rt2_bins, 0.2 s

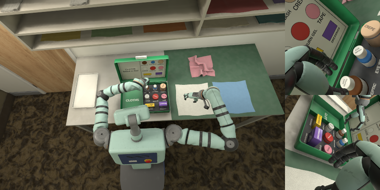R 367 -380 181, 0 0 -100, 46 89 0, 48, tips 13 9 104, 18 69 106, 3 70 105. L 541 -74 124, 0 0 -100, -88 47 0, 37, tips 12 -14 105, 18 -64 106, 3 -64 105. Base. Camera -11 -97 1209, 40 5 -92, -4 -100 -7

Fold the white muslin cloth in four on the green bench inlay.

0 128 128 128 128 128 128 102 128 128 128 128 128 128 128 128 128 117 128 138 128 128 128 139 128 126 128 128 128 128 128 128 128 128 128 128
